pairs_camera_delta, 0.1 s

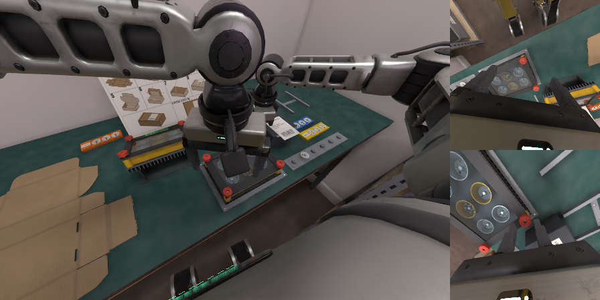R 112 -65 535, 0 65 76, -10 -76 64, 36. L 1 34 302, 0 65 76, -99 -10 9, 110. Base. Head -23 50. Camera 458, 0 -64 -77

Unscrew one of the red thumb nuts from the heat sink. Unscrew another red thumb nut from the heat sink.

R: position x=+0 y=+0 z=+0 | L: position x=+0 y=+3 z=+4 rotation rx=+0.0 ry=+1.3 rz=+1.5 grip=-7 | base forward=+0 left=+0 turn_left=+0.0
